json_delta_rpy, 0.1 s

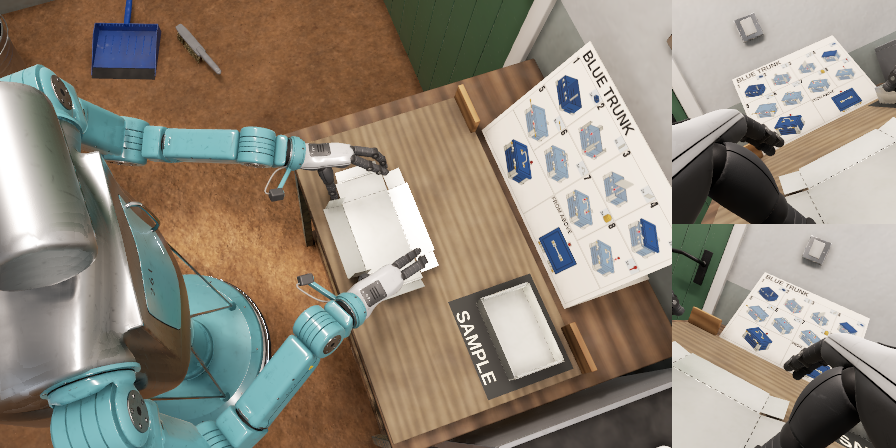R 534 -101 74, 44 37 -82, 88 0 47, 96, tips 17 -12 123, 21 106 124, 4 106 125. L 535 88 74, 43 -38 -82, -88 0 -47, 96, tips 17 12 123, 21 -106 124, 4 -106 125. Base. Camera 332 -340 1220, 11 30 -95, 94 -33 0

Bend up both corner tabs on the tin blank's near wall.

{"right": {"position": {"x": 17.1, "y": -5.7, "z": 5.5}}, "left": {"position": {"x": 17.2, "y": 5.2, "z": 4.7}, "thumb": {"thumb_x": -1.2, "thumb_y": -0.7, "thumb_z": -0.6}}}
